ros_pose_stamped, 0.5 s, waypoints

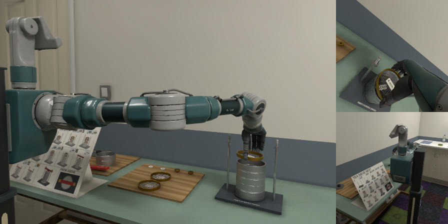R 343 -739 180, 2 0 -100, 97 -23 2, 91, tips 15 -10 124, 21 95 126, 3 96 125, -13 92 121, -27 92 108. Base. Camera -577 -657 416, 96 25 -10, 25 -97 2
pose: {position: {x: 0.3432, y: -0.7389, z: 0.1802}, orientation: {x: 0.785, y: 0.619, z: 0.010, w: 0.006}}
gripper: {position: 0.0909}
thumb: {thumb_x: 0.0154, thumb_y: -0.0104, thumb_z: 0.1236}
index: {index_x: 0.0210, index_y: 0.0948, index_z: 0.1257}
middle: {middle_x: 0.0035, middle_y: 0.0960, middle_z: 0.1252}
ring: {ring_x: -0.0127, ring_y: 0.0920, ring_z: 0.1214}
little: {little_x: -0.0274, little_y: 0.0918, little_z: 0.1083}
base: {forward: 0.0000, left: 0.0000, turn_left: 0.000}

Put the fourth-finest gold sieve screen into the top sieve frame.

pose: {position: {x: 0.3476, y: -0.7392, z: 0.1796}, orientation: {x: 0.785, y: 0.619, z: 0.010, w: 0.008}}
gripper: {position: 0.0755}
thumb: {thumb_x: 0.0134, thumb_y: 0.0186, thumb_z: 0.1276}
index: {index_x: 0.0200, index_y: 0.0798, index_z: 0.1267}
middle: {middle_x: 0.0039, middle_y: 0.0823, middle_z: 0.1250}
ring: {ring_x: -0.0119, ring_y: 0.0864, ring_z: 0.1214}
little: {little_x: -0.0273, little_y: 0.0917, little_z: 0.1085}
